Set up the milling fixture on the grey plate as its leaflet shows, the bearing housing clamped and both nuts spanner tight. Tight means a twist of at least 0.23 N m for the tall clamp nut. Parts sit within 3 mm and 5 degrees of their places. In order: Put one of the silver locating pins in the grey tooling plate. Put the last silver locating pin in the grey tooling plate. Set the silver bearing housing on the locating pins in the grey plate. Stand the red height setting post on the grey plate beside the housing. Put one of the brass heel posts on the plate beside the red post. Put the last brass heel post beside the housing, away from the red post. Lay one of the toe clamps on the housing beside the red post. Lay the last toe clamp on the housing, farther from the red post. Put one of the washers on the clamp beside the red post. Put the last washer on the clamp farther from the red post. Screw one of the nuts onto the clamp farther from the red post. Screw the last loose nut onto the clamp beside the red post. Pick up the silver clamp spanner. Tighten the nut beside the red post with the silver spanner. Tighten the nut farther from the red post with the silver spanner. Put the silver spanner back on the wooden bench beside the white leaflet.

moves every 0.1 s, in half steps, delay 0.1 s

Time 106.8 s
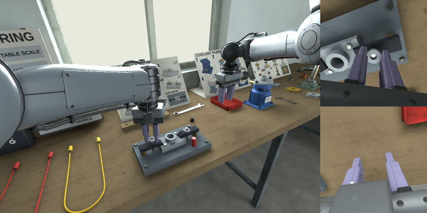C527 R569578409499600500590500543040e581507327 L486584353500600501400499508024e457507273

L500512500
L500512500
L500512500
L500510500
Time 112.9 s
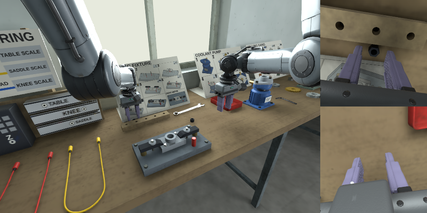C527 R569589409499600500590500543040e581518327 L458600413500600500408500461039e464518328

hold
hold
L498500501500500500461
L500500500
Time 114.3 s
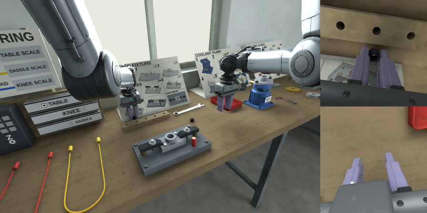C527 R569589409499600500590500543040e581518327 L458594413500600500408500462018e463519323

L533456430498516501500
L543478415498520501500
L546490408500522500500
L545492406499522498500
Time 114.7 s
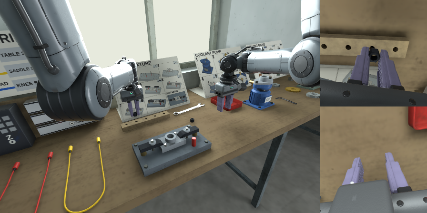C527 R569589409499600500590500543040e581518327 L466585397499600501403499474018e461522304

L543494407497520499500
L544494409498520501500
L544492409500522500500
L542492410499522498500
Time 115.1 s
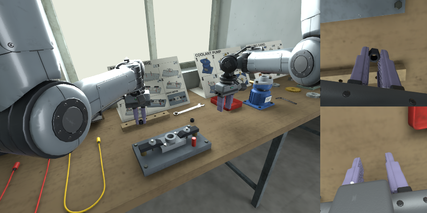C527 R569589409499600500590500543040e581518327 L476583377499600501400499490018e456521286

L541492413499520498500
L538494419500518500500
L529496439500514500500
L520496458499510498500
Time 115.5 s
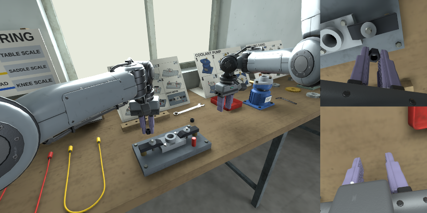C527 R569589409499600500590500543040e581518327 L484582360499600501400499504018e450518276

L511498480
hold
hold
hold
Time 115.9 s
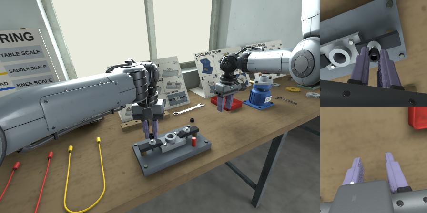C527 R569589409499600500590500543040e581518327 L486581354500600500400500508018e448517273

hold
L500504500
L500510500
L500512500
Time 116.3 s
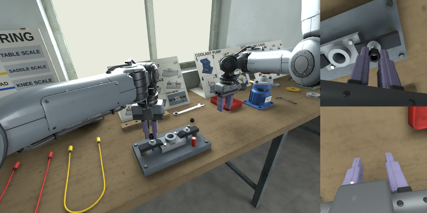C527 R569589409499600500590500543040e581518327 L486582354500600500400500508018e448517273

L500510500
L500508500
L501508502
L498506501
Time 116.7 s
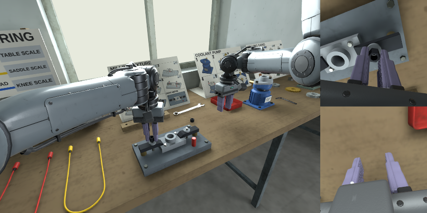C527 R569589409499600500590500543040e581518327 L486584354500600500400500508018e449517273

L500500500
hold
hold
hold
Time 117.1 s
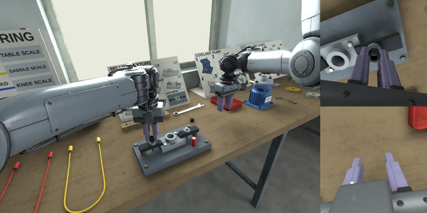C527 R569589409499600500590500543040e581518327 L486584354500600500400500508018e449517273

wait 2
L500500500501504502500
L500502500501518502500
L501502502498532501500
L501504502498536501500
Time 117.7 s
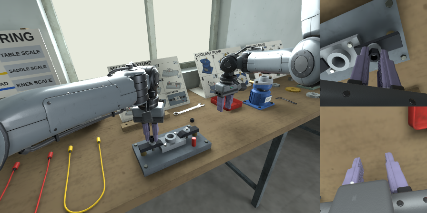C527 R569589409499600500590500543040e581518327 L486584354500600500401500514018e448517273

L501504502501538502500
L501504502501538502500
L501502502500538500500
L501502502500538500500
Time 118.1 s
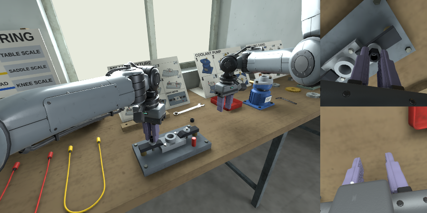C527 R569589409499600500590500543040e581518327 L487584354500600500410500545018e449517273

L501502502500538500500
L501502502502538499500
L500504500502538499500
L500504500500538500500
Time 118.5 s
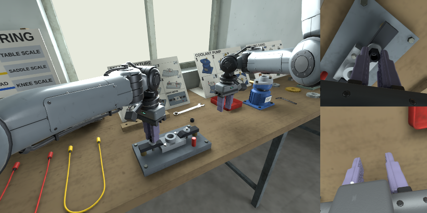C527 R569589409499600500590500543040e581518327 L487584354500600500427500568018e449517272

L500502500500538500500
L500502500500538500500
L500504500500538500500
L500504500500538500500
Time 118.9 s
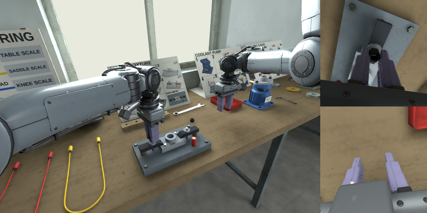C527 R569589409499600500590500543040e581518327 L487584354500600500450500587018e449517273

L500504500500538500500
L500504500500538500500
L500504500500538500500
L500504500500538500500
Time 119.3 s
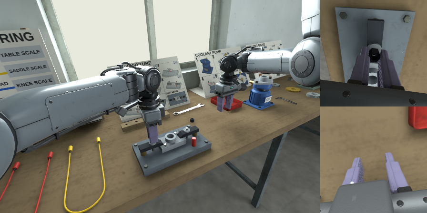C527 R569589409499600500590500543040e581518327 L487584353500600500477500597018e450517273

L500504500500538500500
L500502500500538500500
L500504500500538500500
L500504500500538500500
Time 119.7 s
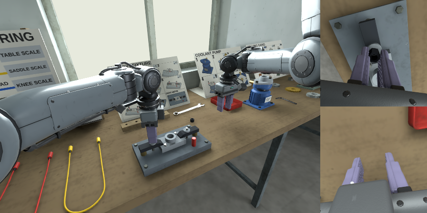C527 R569589409499600500590500543040e581518327 L487584353500600500506500600018e450517273

L500502500500538500500
L500502500500538500500
L500504500500538500500
L500504500500536500500
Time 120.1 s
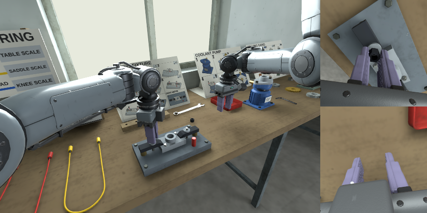C527 R569589409499600500590500543040e581518327 L487584353500600500534500594018e451518274

L500502500500538500500
L500502500500538500500
L500502500500538500500
L500504500500538500500
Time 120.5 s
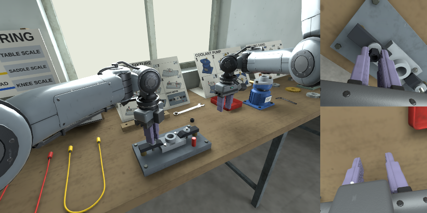C527 R569589409499600500590500543040e581518327 L487584353500600500560500580018e452518275

L500504500500538500500
L500504500500538500500
L500502500500538500500
L500502500500538500500
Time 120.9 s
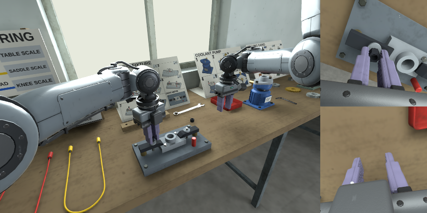C527 R569589409499600500590500543040e581518327 L487584352500600500580500560018e453519276

L500502500500538500500
L500504500500538500500
L500504500500538500500
L500502500500536500500
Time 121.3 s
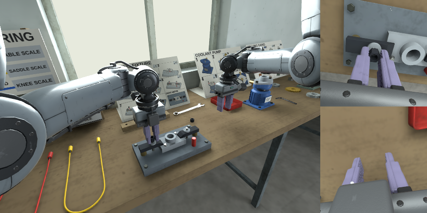C527 R569589409499600500590500543040e581518327 L486584352500600500594500534018e454519278

L500502500500538500500
L500502500500538500500
L500504500500538500500
L500504500500538500500
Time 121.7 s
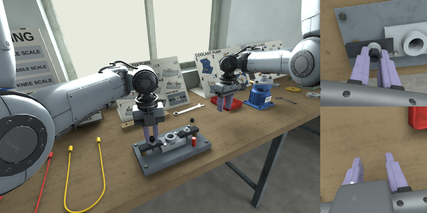C527 R569589409499600500590500543040e581518327 L486584352500600500600500510018e455519279

L500504500500534500500
L500504500500520500500
hold
hold
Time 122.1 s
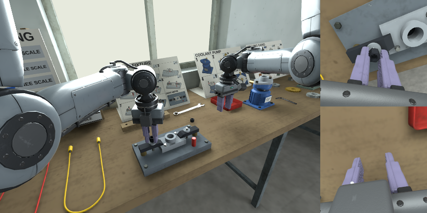C527 R569589409499600500590500543040e581518327 L486584352500600500599500486018e455520281

L500500500
hold
hold
hold
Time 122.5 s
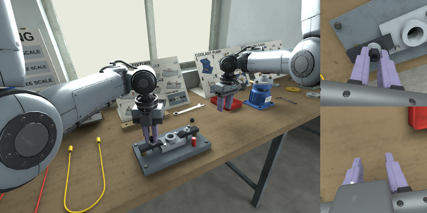C527 R569589409499600500590500543040e581518327 L486584352500600500599500486018e456520281

L500500500500500500515
L500500500500500500510
hold
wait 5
L500500500500496500500
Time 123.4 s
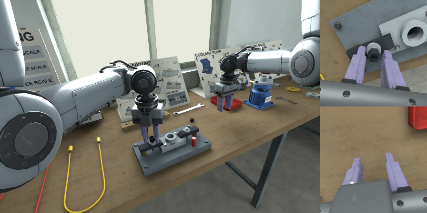C527 R569589409499600500590500543040e581518327 L486584352500600500599500486028e456520281

L500502500500460500500e491496484
L501502502500418500500
L500502500500396500500
L500500500500388500500
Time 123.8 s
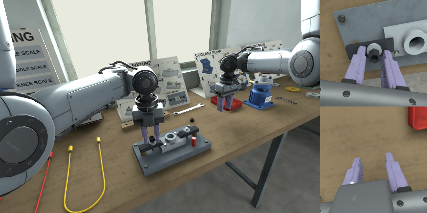C527 R569589409499600500590500543040e581518327 L486584353500600500598500518028e454519278

L501500502502386499500
L500500500502386499500
L498500501500386500500
L500500500500384500500
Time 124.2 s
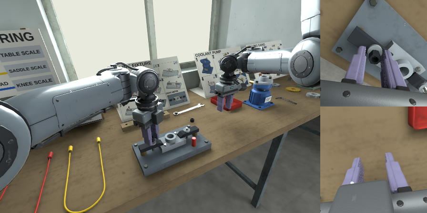C527 R569589409499600500590500543040e581518327 L486584353501600500550499587028e451518274

L501500502501384502500
L498500501501386502500
L498500501500386500500
L502500499500386500500
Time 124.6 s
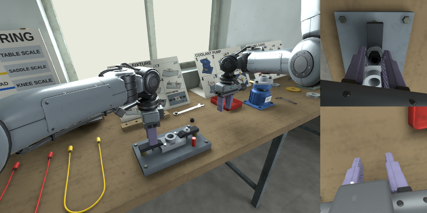C527 R569589409499600500590500543040e581518327 L486584353500600501454499589028e448517272

L503500501500386500500
L499500503500386500500
L498500501500386500500
L500500500500386500500
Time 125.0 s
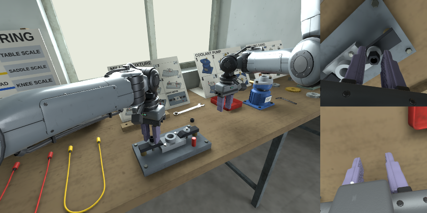C527 R569589409499600500590500543040e581518327 L486584353500600500402500520028e448517272

L500500500500384500500
L500500500501384502500
L500500500501386502500
L498500501500386500500
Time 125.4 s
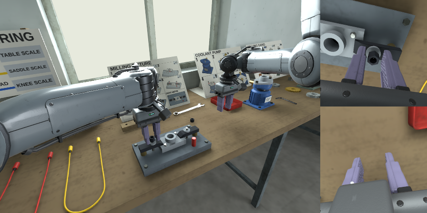C527 R569589409500600500590500543040e581518327 L486584353500600500416500446028e447517274

L500500500499386498500
L502500499500386500500
L500500500498386501500
L499500503498386501500
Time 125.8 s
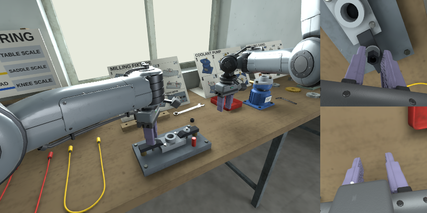C527 R569589409500600500590500543040e581518327 L486584353500600500500500400028e450519279

L501500502500386500500
L500500500501388502472e509502507
L500500500500422500500
L498502501500468500500
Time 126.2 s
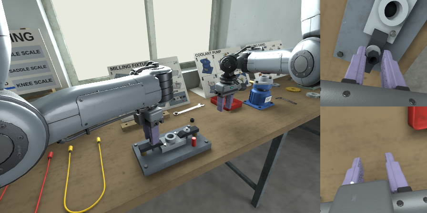C527 R569589409500600500590500543040e581518327 L486584353501600500569499428028e452520281

hold
L500500500
hold
hold
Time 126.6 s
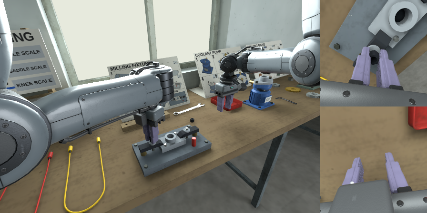C527 R569589409499600500590500543040e582518327 L486584353501600500579499439016e453520281

hold
L500500500498550501500
L500500500498598501500
L500500500500612500500
L500500500500616500500
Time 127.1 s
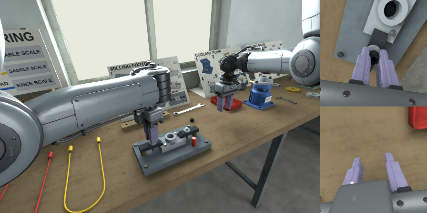C527 R569589409499600500590500543040e582518327 L486584353500600500542499409016e450519278

L500500500500616500500
L500500500500616500500
L500500500500614500500
L500500500500614500500
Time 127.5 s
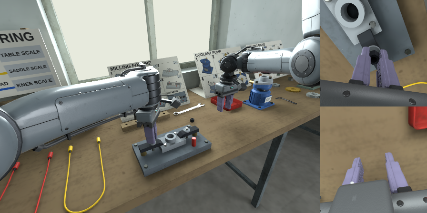C527 R569589409499600500590500543040e582518327 L486584353500600499456500410016e448517275

L500500500500614500500
L500500500500614500500
L500500500500614500500
L500500500500614500500
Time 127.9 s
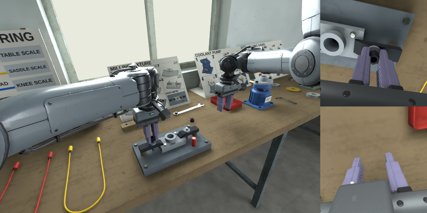C527 R569589409499600500590500543040e582518327 L486584353500600500403500477016e448516272

L500500500500614500500
L500500500500614500500
L500500500500616500500
L500500500500614500500
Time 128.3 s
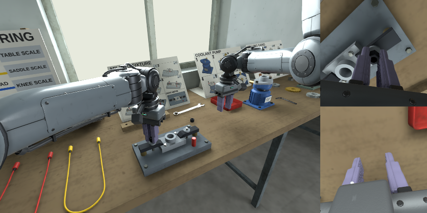C527 R569589409499600500590500543040e582518327 L486585353500600500421500561016e449517272

L500500500500614500500
L500500500500614500500
L500500500500614500500
L500500500500614500500
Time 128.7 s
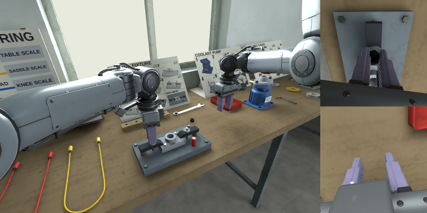C527 R569589409499600500590500543040e582518327 L486585353500600500497500600016e451517274

L500500500500614500500
L500500500500614500500
L500500500500614500500
L500500500500614500500
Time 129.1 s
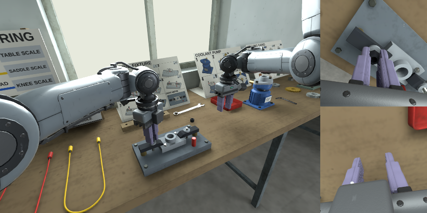C527 R569589409500600500590500543040e582518327 L486585353500600500575500566016e453519279

L500500500500616500500e510506513
L500500500500616500500e507502500
L500500500500614500500e505500497
L500500500500614500500e503500498
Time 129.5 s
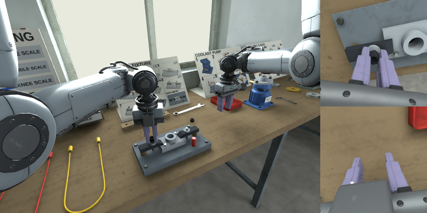C527 R569589409499600500590500543040e581518327 L486585353500600500599500483016e454520280

L500500500500614500500e506500503
L500500500500606500514e506500506
L500500500500566500512
L500500500500524500500
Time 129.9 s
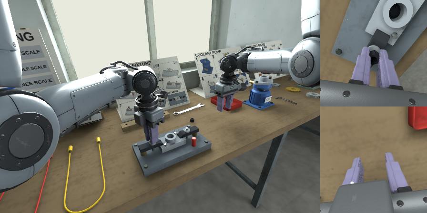C527 R569589409499600500590500543040e581518327 L486585353500600500557500418016e455520281

hold
hold
hold
hold
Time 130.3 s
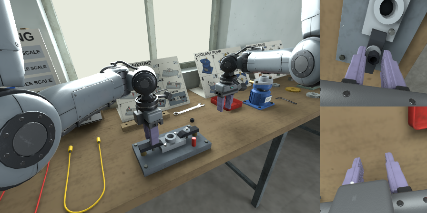C527 R569589409499600500590500543040e581518327 L486585353500600500553500415028e455520281

hold
L500500500500452500500
L500500500500404500500
L499500498500388500500
L500500500500388500500
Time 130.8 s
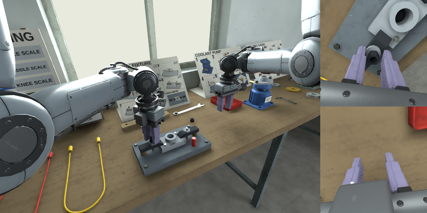C527 R569589409499600500590500543040e581518327 L486585353500600500591499458028e454519278

L500500500500388500500
L501498502500388500500
L500500500501390502500
L500500500501390502500
